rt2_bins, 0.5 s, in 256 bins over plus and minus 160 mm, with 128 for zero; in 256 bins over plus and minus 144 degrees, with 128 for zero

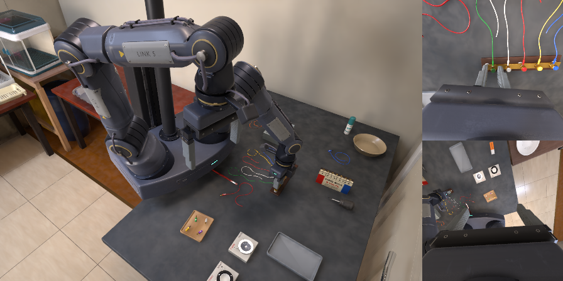R 415 -151 486, 0 0 -100, 0 -100 0, 110. L 375 224 40, 0 1 -100, -13 99 1, 22. Base. Camera 723 -421 882, -56 48 -67, 64 77 1

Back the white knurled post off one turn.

0 128 128 128 128 128 128 0 128 128 138 128 128 90 205 128 128 128
